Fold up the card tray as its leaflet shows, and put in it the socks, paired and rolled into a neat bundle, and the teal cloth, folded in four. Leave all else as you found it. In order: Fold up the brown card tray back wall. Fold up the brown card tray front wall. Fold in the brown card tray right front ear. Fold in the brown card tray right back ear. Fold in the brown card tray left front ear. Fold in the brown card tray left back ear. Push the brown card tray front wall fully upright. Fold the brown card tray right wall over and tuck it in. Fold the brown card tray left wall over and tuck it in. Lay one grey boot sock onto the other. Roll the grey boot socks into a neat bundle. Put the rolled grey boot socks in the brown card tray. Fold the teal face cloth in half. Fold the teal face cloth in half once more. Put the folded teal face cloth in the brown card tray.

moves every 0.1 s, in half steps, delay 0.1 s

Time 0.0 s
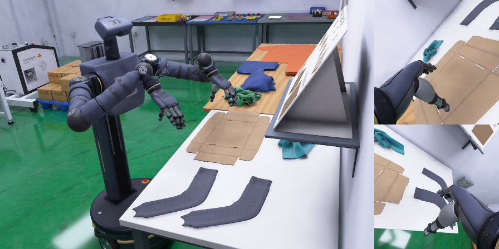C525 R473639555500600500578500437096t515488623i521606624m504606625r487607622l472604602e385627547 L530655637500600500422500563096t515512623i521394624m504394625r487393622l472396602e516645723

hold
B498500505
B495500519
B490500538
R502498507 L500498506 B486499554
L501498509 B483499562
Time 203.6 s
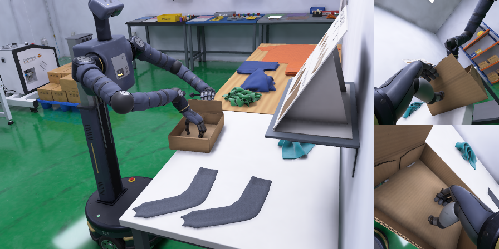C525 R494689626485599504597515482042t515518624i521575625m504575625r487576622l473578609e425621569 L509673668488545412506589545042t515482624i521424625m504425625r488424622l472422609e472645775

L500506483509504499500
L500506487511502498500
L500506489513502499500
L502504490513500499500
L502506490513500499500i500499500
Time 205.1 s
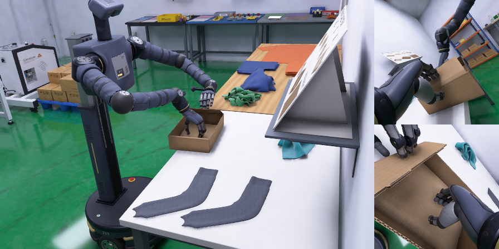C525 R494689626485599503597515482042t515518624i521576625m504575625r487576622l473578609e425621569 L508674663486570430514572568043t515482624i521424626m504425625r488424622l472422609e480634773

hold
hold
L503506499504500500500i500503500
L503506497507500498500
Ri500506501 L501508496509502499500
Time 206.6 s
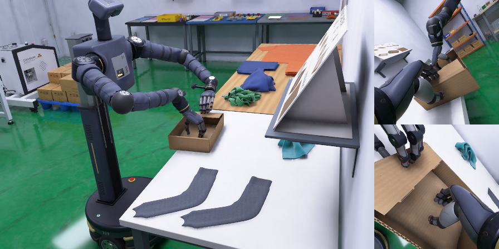C525 R494689626485599504597515482042t515518624i521575626m504575625r487576622l473578609e425621569 L508678661487582445520557580042t515482624i521426625m504424625r488424622l472422609e484628770

L500522496511504498500i501501500
L499520497509504499500
L499518497507502498500i501500500
Lm501501500
hold
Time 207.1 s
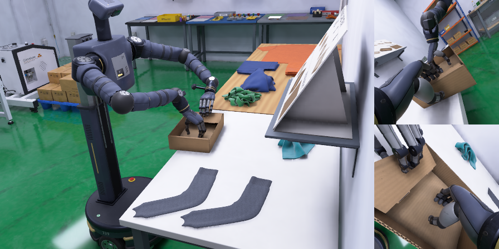C525 R494689626485599504597515482042t515518624i521575626m504575625r487576622l473578609e425621569 L508681661487586451523551583042t515482624i521426625m504424625r488424622l472422609e486626768

Li500500501
hold
Lt500496500i500501500m500500501r500504500l500503500
L500510500509502499500t500495500m499500500r500505500l500504500
L500510500514502497500i500501499r500505500l500504500
L501510498517502495500t500496500r499500500l500504500
L502512501518502496500t500497500r500499500l500504500
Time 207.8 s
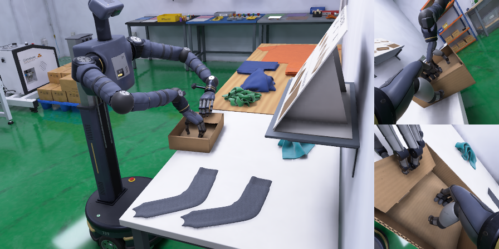C525 R494689626485599504597515482042t515518624i521575626m504575625r487576622l473578609e425621569 L508681661488589456525545586038t515477624i521425625m504424625r488427622l472426609e488623766

Ri500506500 L502514501518502498500t500497500i499500500l500505500
L502516501518502498500t500497500i500499500m501500500l500505500
L500516500518502496500t500497500l500505500
L500516500517500495500t500497500l500506500
L500518500517500495500t500497500m499500500l500503500
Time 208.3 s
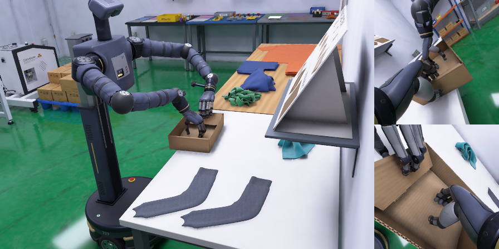C525 R494690626485599504597515482042t515518624i521576625m504575625r487576622l473578609e425621569 L508682661491594468528533590035t515473624i521423625m504423625r488425622l472433610e491618764

Rm501501500 L500518500518502496500t500497500i500500501m499500500l501500500
L502520501518502496500t500497500i500500501
L502520501518502498500t500497500i500501500
Ri499505501 L502518501518502498500i500501499
L501518503518502498500t500497499i500505499m500501500l500494500e512472473
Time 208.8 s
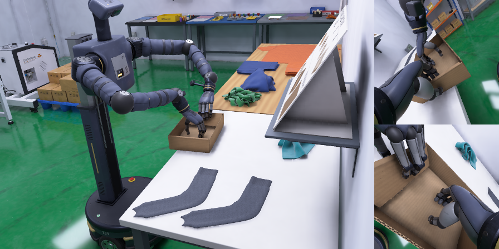C525 R494690626485599504597515482042t515518624i521576625m505575625r487576622l473578609e425621569 L508684661495598483530518594031t515469624i521423626m504422625r488425622l473433610e494610758

L501518503518502496500t500496499i500505500m501502500r500501500e510472472
Ri500505502 L501516503517500495500i500505500e509478476
Lt500497499m500501500e506488485
Ri500505502m499500500 L501508503504500500500t500496499i500505500m500502500r500501500
Lt501495498i500506499
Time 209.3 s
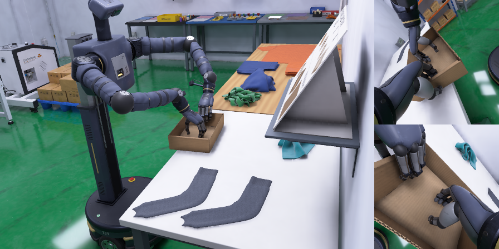C525 R494689626485599504597515482042t515518624i521575626m505576625r487576622l473578609e425621569 L508686661499600494532506595026t515465623i521425625m504424625r488426622l473427610e496606753

Lt501494498m500502500r500502500
Lt501493498i500507499m500502500
Ri500506500 Lr500502500
Lt501493498i500507499m500502499
L502504501499500502500t501491497i499508498m500503499r500502500
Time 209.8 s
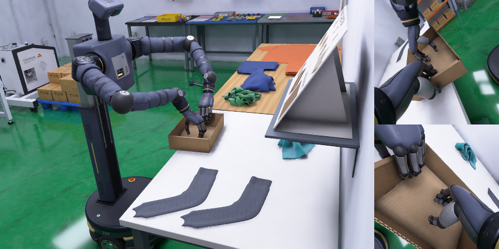C525 R494689626485599504597515482042t515518624i521575626m504576625r487576622l473578609e425621569 L508686662499600495532505595021t515463623i521427625m504426625r488428622l473427610e496605753

Ri501506500 L502504501495500502500t501490497i499509498
L502502501492500504500t501489496r500503499
L504502501492500504500t502488496i500509498
Ri500506501 L504502501492500504500t502487495i500510498m500503499
L504502501492500504500t502486495i500511498
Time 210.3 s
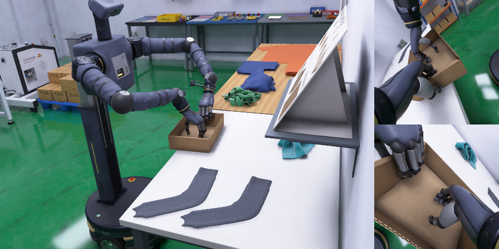C525 R494690626485599504597515482042t515518624i521575625m504575625r487576622l473578609e425621569 L508687662496599490531511594020t515462622i521428625m504427625r488428621l473427610e495608755

L502502501490500503500t502486495m500504499
Ri500506502m501500501 L502500501490500503500t502485494i500512497
L502500501490500503500t502484494i500513497m500504499
L502500501492500504500t502483494i500513497m500504499r500503499
L502500501492500504500t502482493i499514497m500505499
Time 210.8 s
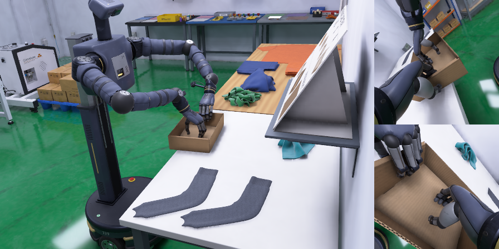C525 R494689626485599504597515482042t515518624i521575626m505575626r487576622l473578609e425621569 L508687662494598481531520593017t515461622i521429625m504428624r488428621l473427610e493613759

L502500501490500503500t502481492i499515496r500504499
L502500501490500503500t503480492i499516496m500506499l500501500
L504500501490500503500t503479490m500506498
Rm499500500 L504500501490500503500t503478490i500517495m500507498
Ri500507500 L503500503490500503500
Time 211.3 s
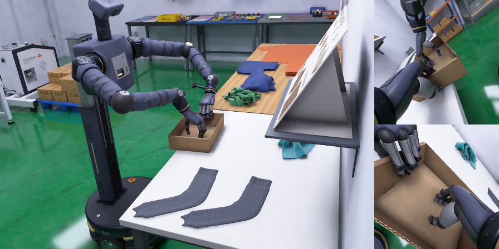C525 R494689626485599504597515482042t515518624i521575626m504575626r487576622l473578609e425621569 L508687663491596473531528591016t515460622i521429625m504428625r487429621l473428610e492617762

L503500503492500504500t503477489i499519494m501508497
L503500503492500504500
Ri500507501 L503498503490498503500t504476488i499520494m500509497r501505499
L504498506490498503500
L504498506492500504500
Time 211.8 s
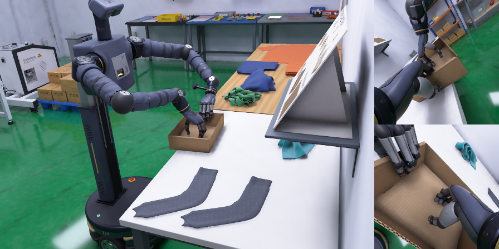C525 R494690626485599504597515482042t515518624i521575625m504575625r487576622l473578609e425621569 L508687663489594467530535589015t515459622i521429625m504428625r488428622l473427610e490621764

hold
Ri500507501m500501500 Li500521494r500506499
L504498501498498499500
hold
Ri499507501
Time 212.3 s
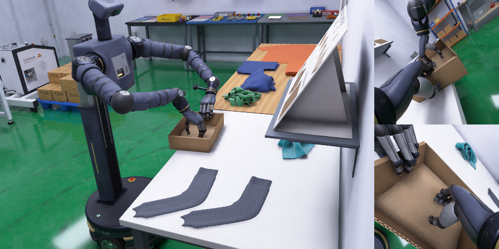C525 R494690626485599504597515482042t515518624i521575625m504575625r487576622l473578609e425621569 L508687663488593465530537588015t515459622i521429626m504428625r487428622l473427610e490621764

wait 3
Lt503477489i499521493r501507498
Rm501500500
Lt503475488i499523492m501510496l500502500
hold
hold
Rm499500500
hold
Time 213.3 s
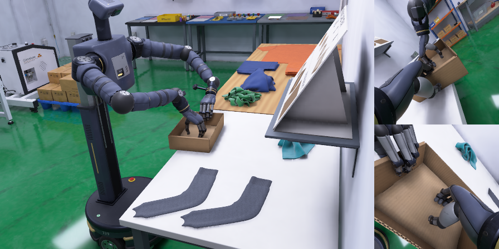C525 R494690626485599504597515482042t515518624i521575625m505575625r487576622l473578609e425621569 L508687663488593465530537588013t515458622i521430625m504429625r488429621l473428610e490621764

hold
Li499520493l500502499
hold
hold
hold
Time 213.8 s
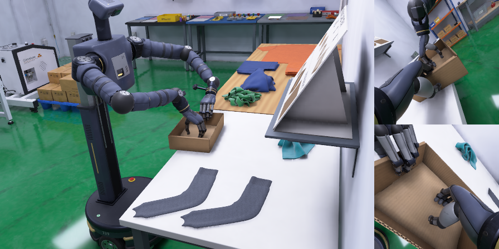C525 R494690627485599504597515482042t515518624i521575625m504575625r487576622l473578609e425621569 L508687663489593465530537588012t515458622i521432625m505431624r488430621l473428609e490621764

Ri500507502
Li499520493r500505499l500503500
hold
hold
Ri500508500
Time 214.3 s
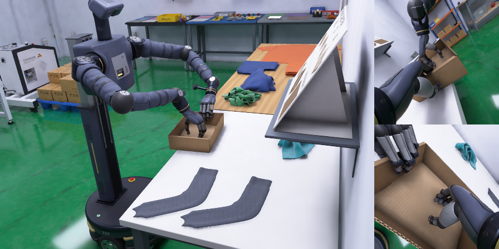C525 R494689626485599504597515482042t515518624i521575626m504575625r487576622l473578609e425621569 L508687663489593465530537588011t515458622i521432625m505431624r488431621l473429609e490621764

hold
hold
L502498501497500503500
L504498501494500504500
L504498501492498504500
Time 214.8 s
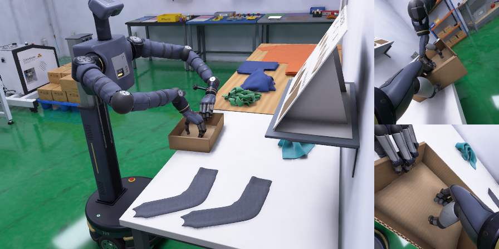C525 R494689626485599504597515482042t515518624i521575625m504575625r487576622l473578609e425621569 L508687663487592464530538587011t515458622i520433625m504432624r488431621l473429609e489622764

L502498501493498502500
L502498501493498502500
L504498501492498504500i500519493m500507498r500505499l500503500
L504496501492500504500
L504496501492500504500
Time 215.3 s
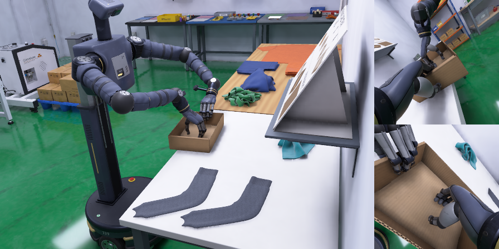C525 R494689626485599504597515482042t515518624i521575625m504575625r487576622l473578609e425621569 L508687663486590459529543586010t515458622i521434625m504432624r488432621l473428609e488624765

L504498501490498503500
L504496501490498503500
L504496501492498504500
L504496501492498504500
hold
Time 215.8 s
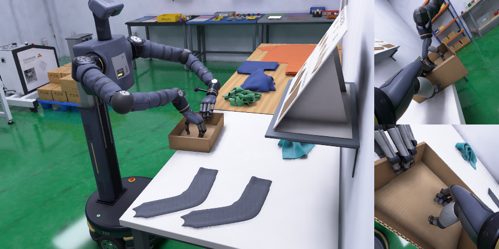C525 R494689626485599504597515482042t515518624i521575625m504575625r487576622l473578609e425621569 L508687663485588455529547583009t515458622i521434625m504433624r488432621l473428609e487627765

Lt503476489m500505498r500505499
hold
hold
L504496501492496504500
L503496503r501506498l501504500
Ri499507500 L503496503492498504500
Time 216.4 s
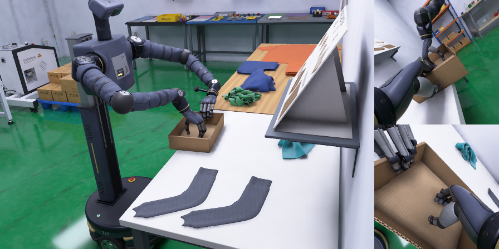C525 R494689626485599504597515482042t515518624i521575625m504575625r487576622l473578609e425621569 L508687663484587454529548583009t515458622i521435625m504434624r487433621l473427609e487627765

L503496503492498504500
L503496503490496503500
Ri499506501 L505496504490496503500
L505496504490498503500
L504496506490498503500
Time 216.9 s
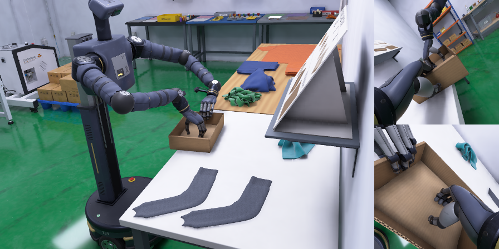C525 R494690627485599504597515482042t515518624i521576625m504575625r487576622l473578609e425621569 L508687664483586452528551581009t515458622i521435624m504434624r488433621l473426609e486628766

L504496506490496505500
L504496506488496504500
Ri498505502m501500501
hold
Ri498504501
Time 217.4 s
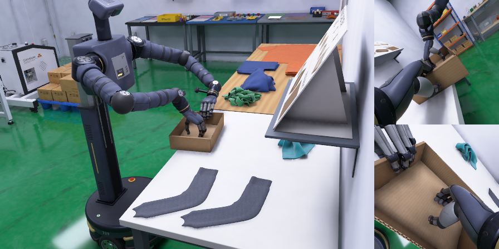C525 R494689627485599504597515482043t515518624i521577625m504576625r487576622l473578609e425621569 L508687664483585450528553580009t515458622i521434624m504434624r488434621l473426609e486629766

hold
Ri498504500m499500499 L505496504492498504500t502479490i499515495m500503499l500502500
Ri498503500 L504498501502496501500t501486495i499511497m500500499r500503499
L503500499510496497500t501492497i500507498m500498500l500501500
L503502499515496495500t500495499i500505499r500502499
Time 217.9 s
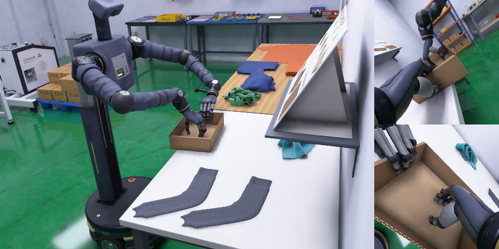C525 R494689627485599504597515483043t515518624i521577626m504575625r487576622l473578609e425621569 L508687664484587454528549583010t515458622i521434624m504433624r488433621l473426609e487628766

Ri499502501 L501504496519498494500t500498499i500504499m500498501r500502499l500502500
L500506494522498493500t500499500i500503500m500498501r500502499l500502500
L499510491522498493500t500501500i500503499r500501500l499500500
Ri499501500 L499512491524498494500i500502500l499500500
L499512491524500494500t499501501i500501500
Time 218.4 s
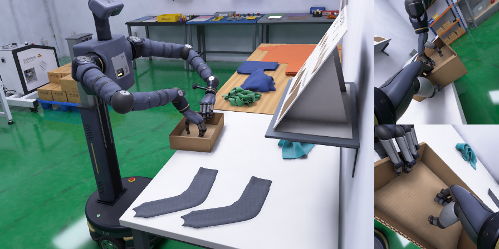C525 R494689627486599504597515482043t515518624i521577626m504576625r487576622l473578609e425621569 L509687664491595471530531590013t516460623i521434625m504430625r488433621l473427609e490620763

L499508491524500494500t500499500
L498506493524498492500i499500500
Ri499501501 L496506492524498492500m500501500
L499506491522500493500
L500504494514500497500t500499500i500501500
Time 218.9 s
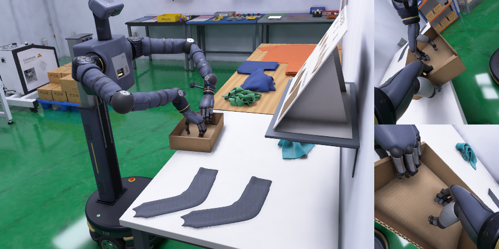C525 R494690627485599504597515482042t515518624i520575625m504576625r487576622l473578609e425621569 L508689663498600492530508595014t515461623i520433625m504430625r488433621l472427609e495609756

Ri500502501
hold
hold
Lt501490496i500505498m500502499l500501500
Lt503478490i500512496m500506498r500502500l500502500
Lt505467482i500518494m500509497r500504499
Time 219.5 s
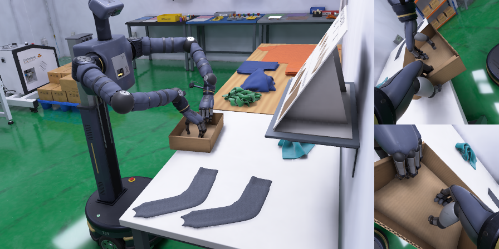C525 R494689626485599504597515482042t515518624i521575626m504576625r487576622l473578609e425621569 L508690663499600496530504595013t515460623i521434625m504431625r488433621l472427609e496606752

Ll500502500
Ri500503500 Li499518494r500505499l500502500
Ri501504500 Lt504472484i499517494m500505498l500502500
Ll500502500
Ri501504501 Lr501504499l500502500
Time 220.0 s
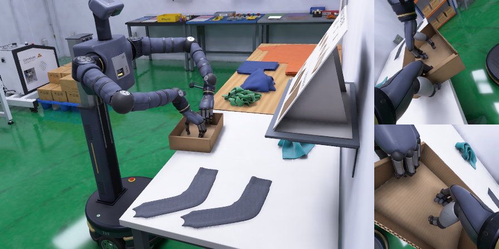C525 R494690626485599503597515482042t515518624i521574625m504575625r487576622l473578609e425621569 L508690663499600497530504595004t516455622i521437624m504436623r487436621l472431609e496606753

Ll500502500
Ri500505501m501500501
L501500496496500500500r500504499l500502500
L501498496493500502500
L501498496490500503500
L501498496490500503500r500505499l500502500
L503498499490500503500
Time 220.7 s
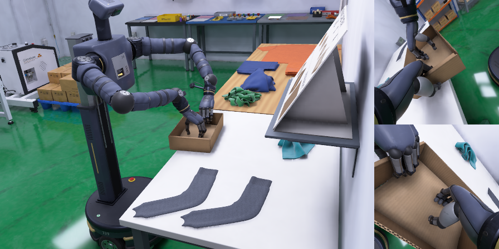C525 R494690626485599503597515482041t515518624i521574625m504575625r487576622l473578609e425621569 L508690663497600491530510595004t516455622i521437624m504436623r488436621l473435609e495609755

Ri500506502m500501501 L503498499489500502500
L503498499489500502500t503472484r501506498l500502500
L503496499490498505500
Ri501506501 L503496499490498505500
L503496499489500502500
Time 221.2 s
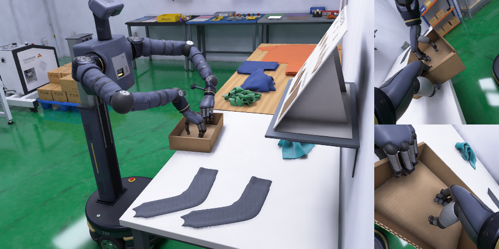C525 R494689626485599503597515482041t515518624i521574626m504575626r487576622l473578609e425621569 L508690663494598482530519593004t516455622i521437625m504436623r488436622l472434609e493614759

L503496499489500502500
Ri501507500m499501500 L504496500490498505500
hold
L503496499496496500500t503472484l501504499
Ri500507501
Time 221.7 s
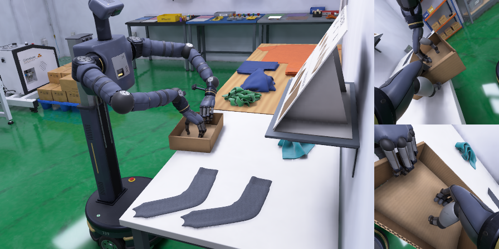C525 R494690626485599503597515482042t515518624i521575625m504575625r487576622l473578609e425621569 L508690663492597477531524592004t516456622i521437625m504436623r488437622l472434609e492617760

hold
hold
L503498499500498500500
Rm500502500 L501500498504498500500t503473485r500506498l501502500
L501502496507496498500
L501504496510498497500
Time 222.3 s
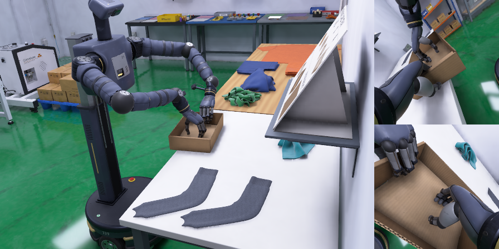C525 R494690626485599503597515482042t515518624i521575625m504576625r487576622l473578609e425621569 L508690663494598481530520593004t516455622i521437625m504436623r487437622l473434609e493615759

L501504496510498497500
L501506496510498497500
L500508496511498498500
Rm501500500 L500510496511500498500
L500512494512500496500m501504499r501507497l500502500
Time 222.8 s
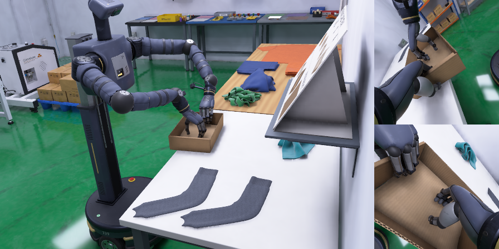C525 R494689626485599503597515482043t515518624i521576625m504577625r487576622l473578609e425621569 L508690663497599490530511595004t516456622i521438625m504437623r487437621l473435609e495611756

Rm500499500 L501514496512500496500
L500516496511500498500
Ri501506501 L500518496511498498500
L501518496509498499500r500505498
hold
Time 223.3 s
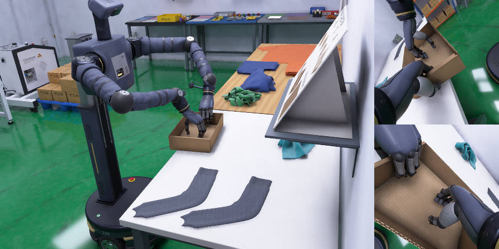C525 R494689626485599503597515481043t515518624i521576625m504576625r487576622l473578609e425621569 L508690663500600499530501595004t516456622i521438624m505437623r488438621l473436609e497605751

hold
R498508499i501505501
R496494499 L501516498
R499474497 L501514498
R503452499i500498500 L500512500
